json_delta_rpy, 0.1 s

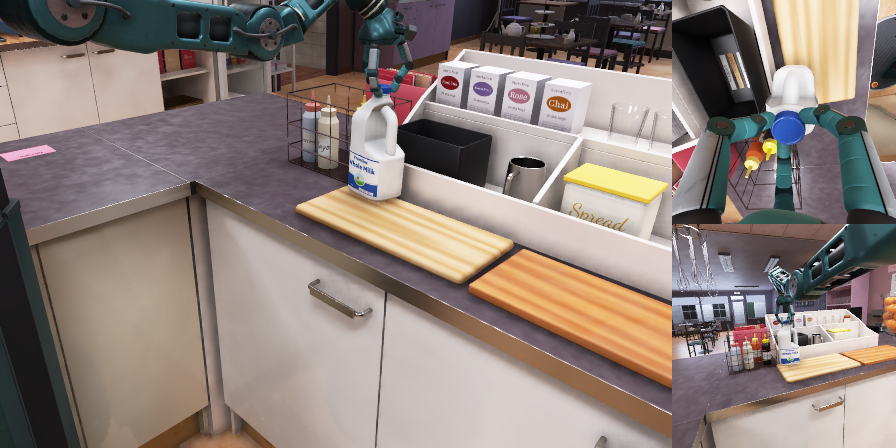R 605 383 1165, 9 0 -100, -99 8 -9, 33, tips 0 -20 151, 25 15 151, -22 13 151. Camera 312 -793 1430, 15 88 -44, 99 -15 2

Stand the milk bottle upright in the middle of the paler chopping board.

{"arm": {"position": {"x": -0.9, "y": -0.7, "z": 0.7}, "rotation": {"roll": 0.2, "pitch": 0.0, "yaw": -3.5}, "grip": 0.12}}
